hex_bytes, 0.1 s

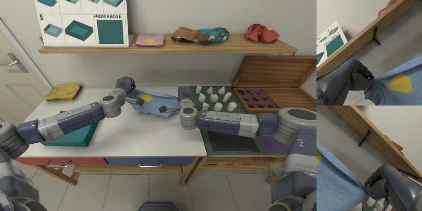R 121 454 509, 6 77 64, 8 -64 76, 0, tips 14 37 125, 21 51 126, 4 49 125, -13 47 122, -28 49 110. L -139 420 536, 6 77 64, -8 64 -76, 0, tips 14 -44 124, 22 -53 126, 3 -51 126, -12 -47 122, -28 -49 109. Base. Head 0 46. Camera 1445, 0 72 69, 100 0 0

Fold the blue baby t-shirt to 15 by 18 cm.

81077D801826809807FEE8008008008008008008008008008008008008008008007F28818047DF8027FCFFF800800800800800800800800800800800800800800800800800800800800
